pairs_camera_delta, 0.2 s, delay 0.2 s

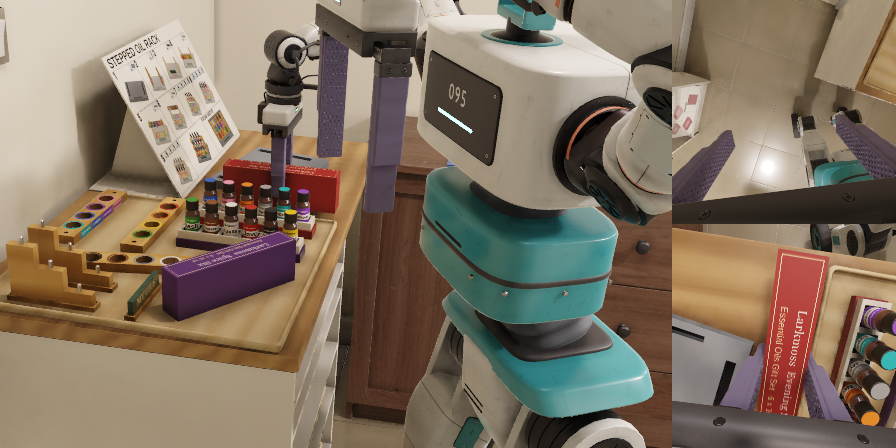R -104 -72 1562, -6 91 40, -16 39 -91, 41. L 15 -51 759, -6 91 41, -31 -41 86, 128. Base. Camera 631, 6 -91 -41

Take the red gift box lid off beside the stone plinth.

R: position x=+0 y=+8 z=+4 rotation rx=+0.1 ry=+0.0 rz=+0.1 grip=-13 | L: position x=+0 y=+0 z=+0 | base forward=+0 left=+0 turn_left=+0.0
